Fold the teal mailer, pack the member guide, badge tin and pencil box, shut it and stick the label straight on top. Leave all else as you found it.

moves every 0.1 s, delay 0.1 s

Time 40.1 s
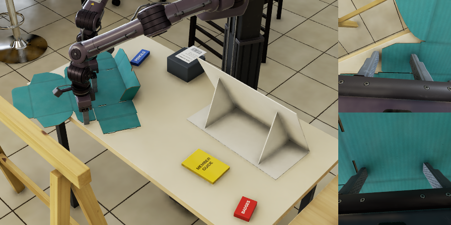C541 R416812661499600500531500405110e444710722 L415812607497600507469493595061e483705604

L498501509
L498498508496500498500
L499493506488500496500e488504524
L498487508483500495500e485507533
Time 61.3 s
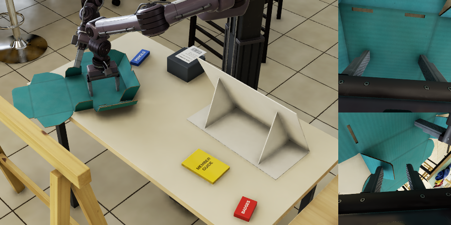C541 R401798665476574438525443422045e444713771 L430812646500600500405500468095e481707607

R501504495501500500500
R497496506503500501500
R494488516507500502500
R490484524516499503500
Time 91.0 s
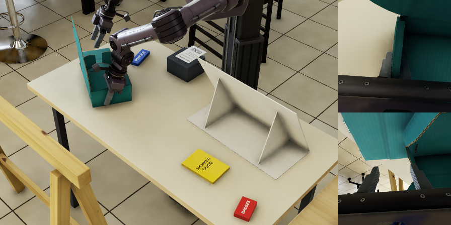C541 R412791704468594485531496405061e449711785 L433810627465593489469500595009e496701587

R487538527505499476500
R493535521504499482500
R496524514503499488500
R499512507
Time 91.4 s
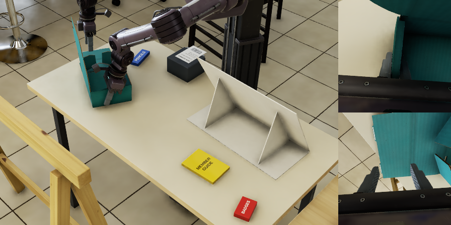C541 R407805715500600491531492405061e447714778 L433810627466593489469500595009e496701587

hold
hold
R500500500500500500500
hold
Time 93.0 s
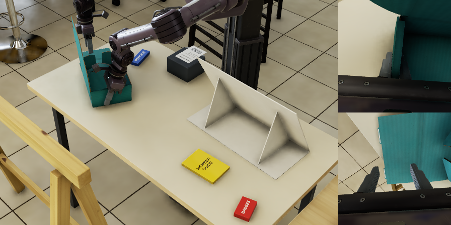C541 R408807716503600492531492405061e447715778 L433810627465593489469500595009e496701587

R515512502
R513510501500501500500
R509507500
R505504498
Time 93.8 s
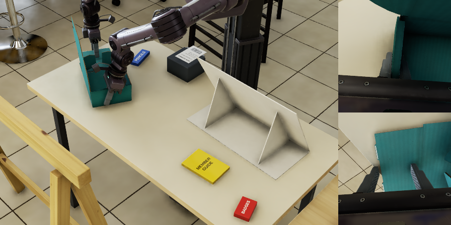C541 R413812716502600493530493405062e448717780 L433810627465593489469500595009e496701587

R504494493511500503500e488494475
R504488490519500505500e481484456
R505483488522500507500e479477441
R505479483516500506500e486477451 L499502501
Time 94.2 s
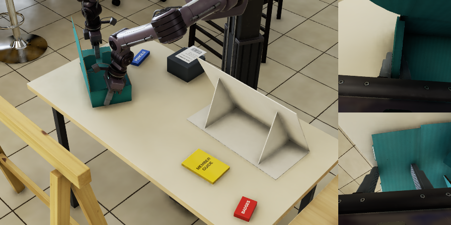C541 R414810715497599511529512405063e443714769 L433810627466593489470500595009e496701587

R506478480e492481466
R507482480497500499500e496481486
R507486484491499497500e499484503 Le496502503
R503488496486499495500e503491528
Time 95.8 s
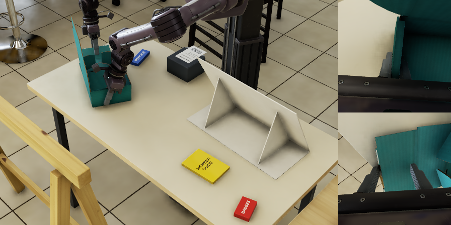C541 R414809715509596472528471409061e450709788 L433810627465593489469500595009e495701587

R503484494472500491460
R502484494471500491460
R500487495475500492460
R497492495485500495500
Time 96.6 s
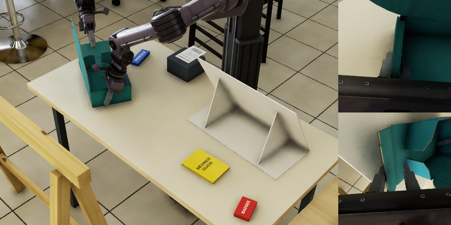C541 R412802711522568430520426435018e455714793 L433810627465593488468500595009e495701587

R497500497500500500500
hold
hold
hold
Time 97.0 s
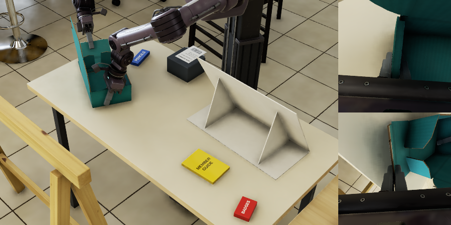C541 R411803711523567430520426436002e454715792 L433810627466593488468500595009e495701587

L500502501500501503539
L500501501
L500500501
L500498501499501503500
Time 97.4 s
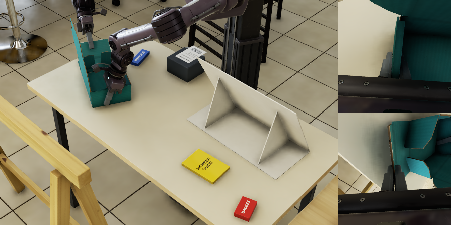C541 R411803711523567430520426436002e454715792 L433810627465593488468500595009e496701587

hold
L501499501
hold
hold
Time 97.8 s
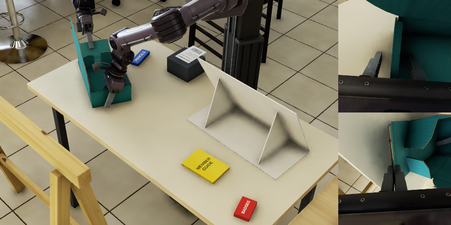C541 R410803711523567430520426436002e454714791 L433809627464593488469500595048e496700587

hold
R501499500500501500507 L503492501
L505483501
L508470502
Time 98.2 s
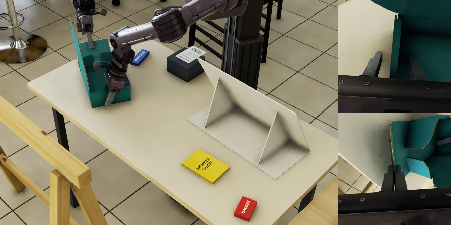C541 R410803711522567429520426436002e455715792 L434806627463592488469500595048e497699586

L511459503e507477494
L512455504500499500500
L511458506502496500500
L506469514506486500500
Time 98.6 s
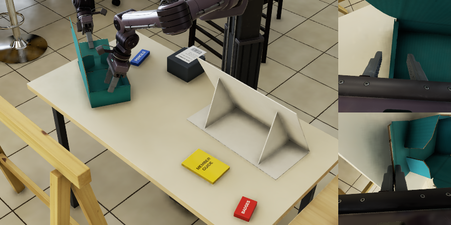C541 R410802711522567429520426436003e455714792 L438788629463592488466498594048e501689583

L500481523511475500500
L495490531515467501500
L493494534518463501500e481506517
L493496535519461501500
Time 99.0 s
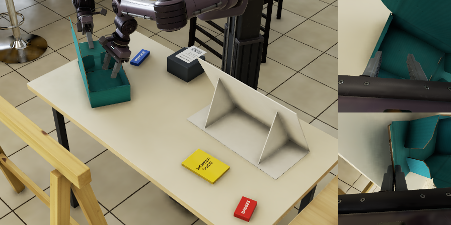C541 R410803711522567429520426436003e454715792 L436782642467594492428480567048e495690588

L493495535518461501500
L491497537517464500500
L488498541516468500500
L484501547515475498500
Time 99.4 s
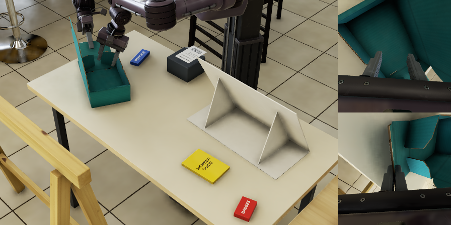C541 R410802711522567429520426436003e455715792 L432781656469595499407470519048e489694594

L480503552513481496500
L477504555512485496500e477512543
L478505555512486496500e481511542
L479506552511487496500
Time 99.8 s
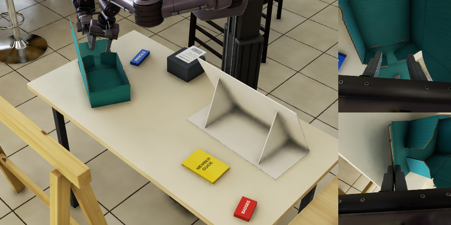C541 R410803711522567429520426436003e455714792 L422783683475596511404477483048e478701614

L482510545510489496500
L489518531507493496500
R501499499 L495526516504497497500
L499531505503499497500
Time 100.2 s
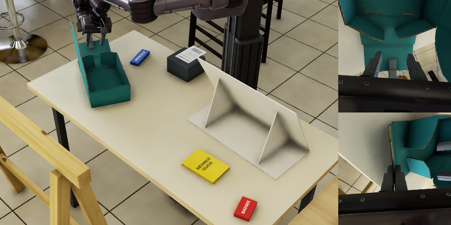C541 R410803711522567429519426436003e455715792 L416791698480596518406486469048e474708628

L502532499502499497500
L506525490500500497500
L508517482498500496500
L509512476497500496500
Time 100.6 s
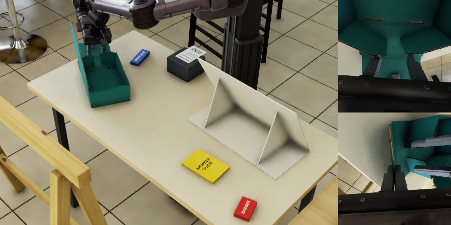C541 R410803711522567429520426436003e455715792 L417802695485597518405491469048e475714629

L509512474497500496500
L509513476497500496500
L507513480497499496500
L505512487498499497500
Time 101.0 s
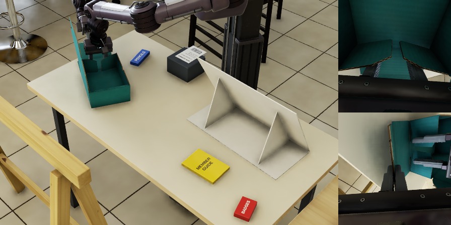C541 R410803711522567429520426436003e455715792 L420808685491599513405496468048e476716626

L504511493499500499500e499501505
L503509496e499500504
L502507497e500504503
R501498499 L502508497500500500500
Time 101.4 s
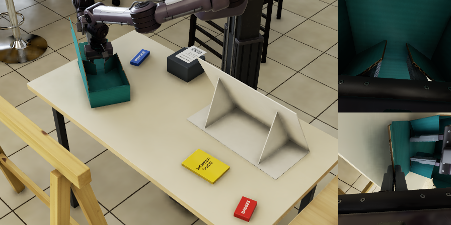C541 R410802711522567429520426436003e454715792 L421811683492599513405497469048e476716627

R501496498502500501500 L502509497
R500488493505499502500 L502510497
R500481488507499502500e495486496
R500478484507499503500
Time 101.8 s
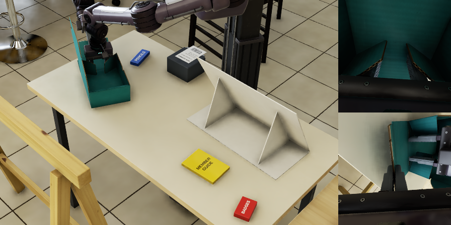C541 R411798709521573435521431431003e453711791 L421811683493599513405498468048e476716627

R500478482508499503500
R502480481508500503500
R503483482507500503500
R502487485504500502500
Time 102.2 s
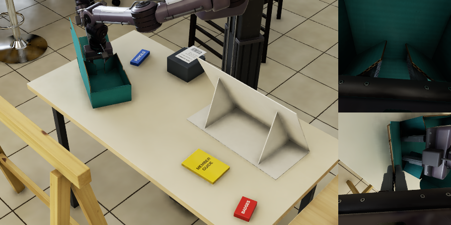C541 R411791704519581444525441423003e452707790 L421811683494599513405498468048e476716628

R501491488502500501500
R500495491
R499497494
R499498495499500500500
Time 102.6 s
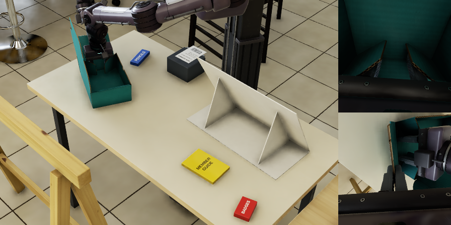C541 R412788701518584448526445421003e450705788 L421811683493599513405498468048e476716627

hold
L502508498
L502502498499500502500
L502493498498500503500
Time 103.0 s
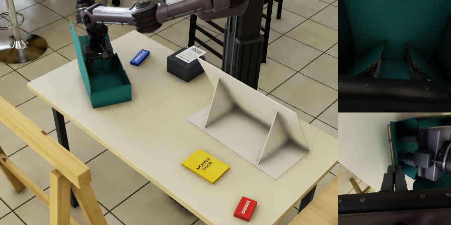C541 R412788701518584448526445421003e450705788 L421811683493599513405498468048e476716627

L503477498498501504500
L503462499499501505500
L504456498499500506500
L504458495498500505532
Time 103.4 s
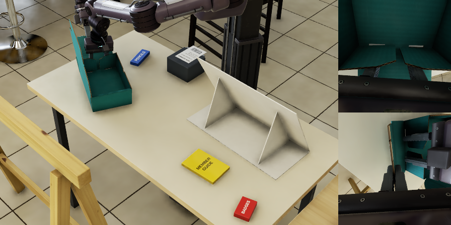C541 R412788700518583447526444421003e450705788 L421798681486599510406490469048e477710620

L506468484497500503500
L511481469497499500500
L517493453496499498500e511490471
L521501444494499497500e514484469
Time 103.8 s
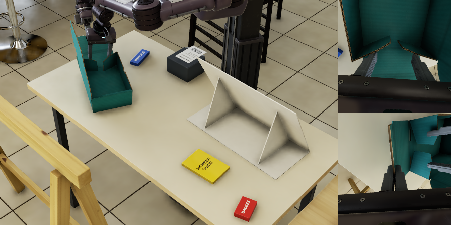C541 R412788700518583446526444422003e450705788 L425788669485599505406487469080e480704609

R501500501 L522507443494499496500e514485473
L520510450496500495500
L514520465498500494500
L509532480499500494500
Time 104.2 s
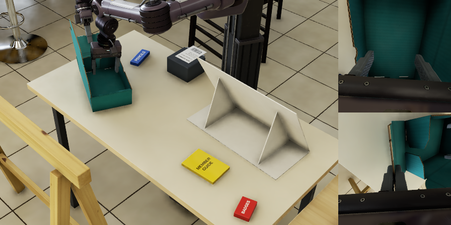C541 R412788700518583447526444421003e450705788 L433794648492600499405492469080e486701598

L504537491500500494500
L502538498501500495500
L501529500501500497500
L501520500
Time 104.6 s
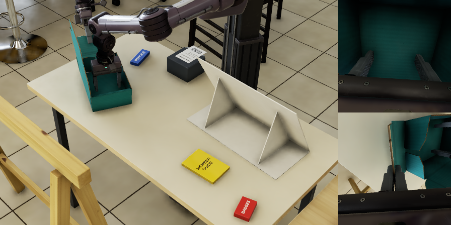C541 R411788700518583447526444421003e450705788 L434808646499600500405499469080e485707601

L501512500500500500500
R501498500 L502511499
R500496497504500501500 L502511498
R501493493508500503500 L502511498
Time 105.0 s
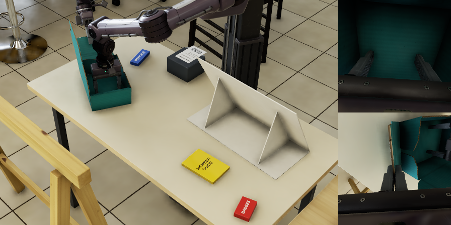C541 R413789699517584449526446420003e449705786 L433812647500600501405500469080e485710603

R503490486513500505500
R506489480518500506500
R507488476520500507500 L502509497500499500500
R507490475519500507500
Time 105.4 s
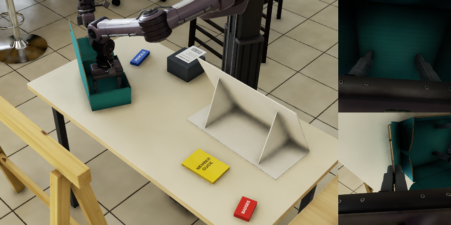C541 R415785692510595471529470409003e443700774 L433812647500600500405500469080e484711604

R506493479514500505500
R504496486509500503500 L502509498
R499501500501500500500
R495505512492500498540
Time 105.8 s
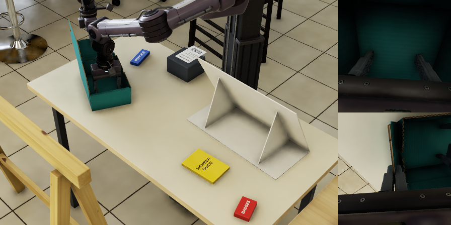C541 R416783687505599485531485406003e440697763 L433812647500600501405500469080e484711604

R492509524485500495540
R490511530482500494540
R491507527485500495540
R493501520489500496540
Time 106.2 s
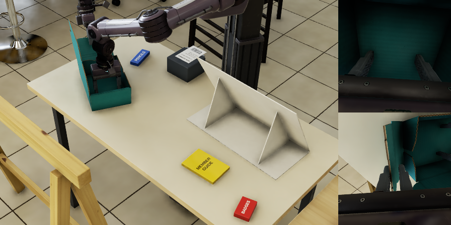C541 R412787699512592464529462412030e446702781 L433812647500600500405500469080e484711604

R495495515493500497532
R496490515495500498500
R495485518495500498500
R494486523494500498500e509494517
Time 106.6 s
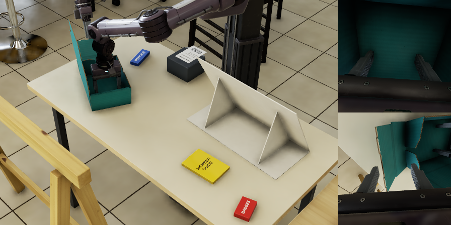C541 R411784705515588456528453416062e449703787 L433812647500600500405500469080e484711604

R494500528494500498500e510498516
R496515530494500498500e510504513
R497523527493500498500e507507509
R498527523493500498500e506511505
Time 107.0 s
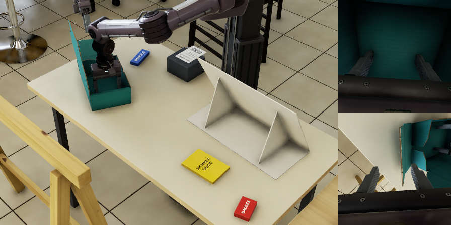C541 R408787719518582446526443422062e455703795 L433812647500600500405500469080e484711603

R500527512495500498500
R501525501496501498500
R502520496497501499500
R502514496498500499500
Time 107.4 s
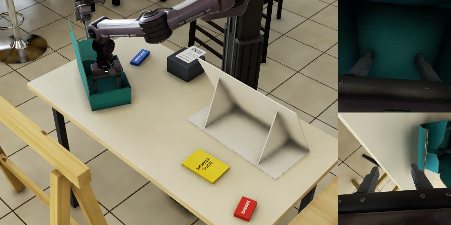C541 R408798722520577440524437426062e455708795 L433812647500600500405500469080e484711603

R501507497
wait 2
R501499499
hold
R501499496
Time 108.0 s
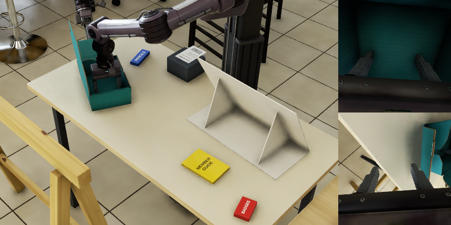C541 R408800721520577439524436427062e455709794 L433812647500600500405500469080e484712603

R502500491
R504501483
R506501475500500501500
R507499471
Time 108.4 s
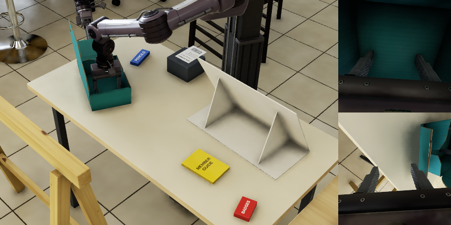C541 R409800716520577439524436427062e454711792 L433812647500600500405500469080e484712603

R507496472501500501500
R507492473503500501500
R510489469504499501500e492495489
R509487471505500502500
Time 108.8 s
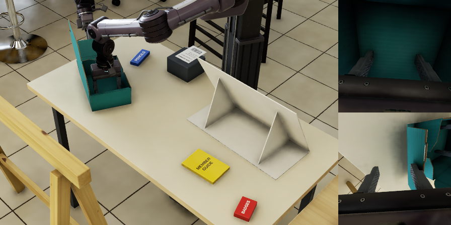C541 R412798705519579441525438425062e451710789 L433812647500600500405500469080e484711603

R508485476504500502500
R508488477501501502500
R507491474497503502500
R506495473495504503500
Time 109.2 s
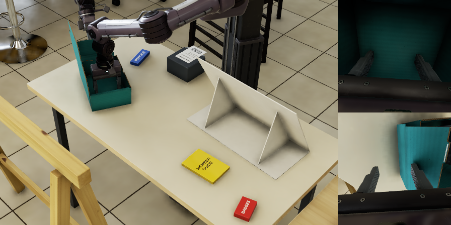C541 R415793695517581444526442423062e450709787 L433812647500600500405500469080e484711603

R505498473494504504500
R503500474494505505500
R502502476495505505500
R501504477497505506500e498506494
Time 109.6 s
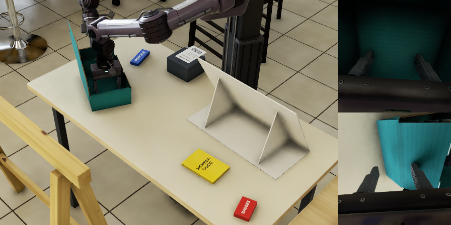C541 R417792683507577436524437426061e451714787 L433812647500600500405500469080e484711603

R500506476499507508500
R500508479503507511500
R500510483509506513500
R498511488515505514500
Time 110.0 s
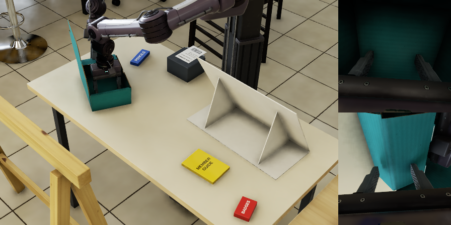C541 R417794675493577436525440424062e450715784 L433812647500600500405500469080e484711603

R498511492519505515500
R497511494520504515500e485498461
R497512496520502514500e486497457
R497512498517501512500e490499461
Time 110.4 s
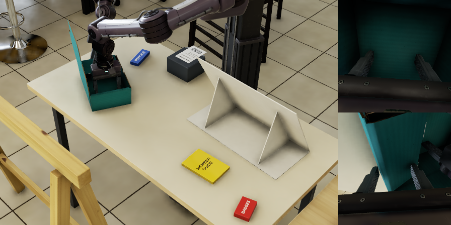C541 R416798671469587463530472409062e443714767 L433812647500600500405500469080e484711603

R497512502513501509500
R497512506510501506500
R497512508509500504500
R498511508507500503500
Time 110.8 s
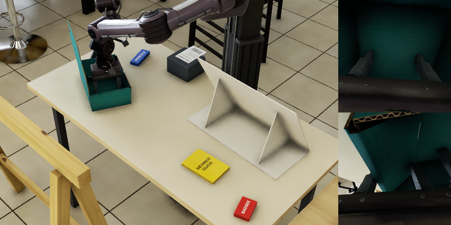C541 R415803672457588479531493405062e441716757 L433812647500600500405500469080e484711603

R499508505505500502500
R499504503503500501460
R500501502501500500460
R500500502501500500460
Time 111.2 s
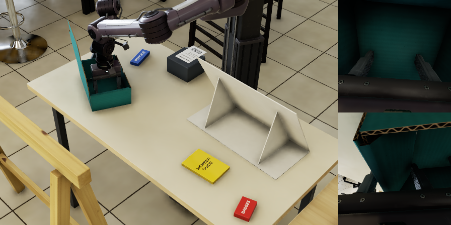C541 R414806674455588485531500405062e441716755 L433812647500600500405500469080e484711603

R500500501
hold
R499500500500500500460
R499499501500500500466
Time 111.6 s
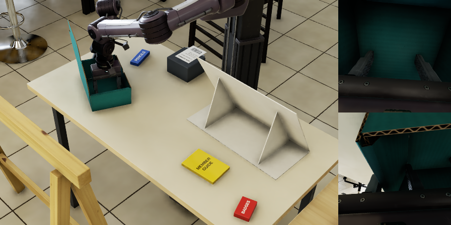C541 R414806675455588486531500405029e441716755 L433812647500600500405500469080e484711603

R500499499
hold
hold
hold
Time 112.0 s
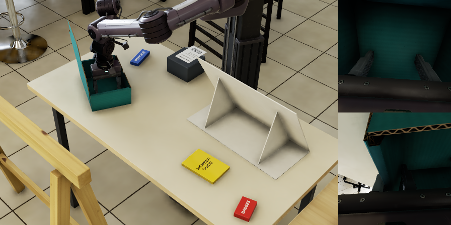C541 R414806675456588484531499405023e441716756 L433812647500600500405500469080e484711603

R500499499
R500499499
R500499500
R500499499
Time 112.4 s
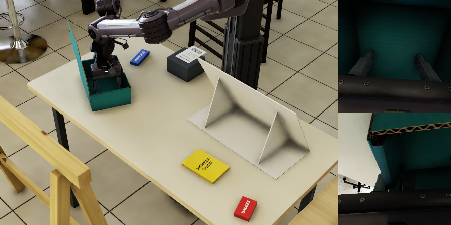C541 R414806676456588484531499405019e441716757 L433812647500600500405500469080e484711603

R500499499
hold
hold
R501501496500500500497
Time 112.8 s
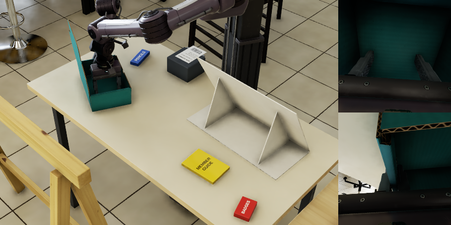C541 R414805677455588485531500405009e441716757 L433812646500600500405500469080e484711603

R501504496
R501508496
R501513497
R501518497500500500505
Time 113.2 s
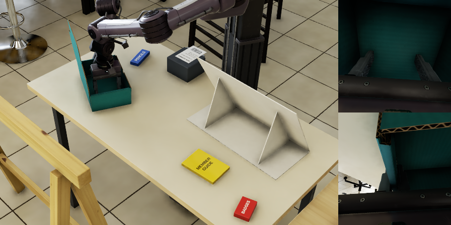C541 R414806677455588485531500405010e441716757 L433812646500600500405500469080e484712604

R501521497e501507494
R502519497499501500505e501505495
R502516498
R502513498500500499500
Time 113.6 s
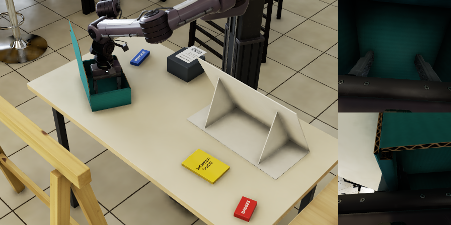C541 R413809676455588485531500405010e441717756 L433812646500600500405500469080e484711604

hold
hold
R502510497499500500520
R502508497
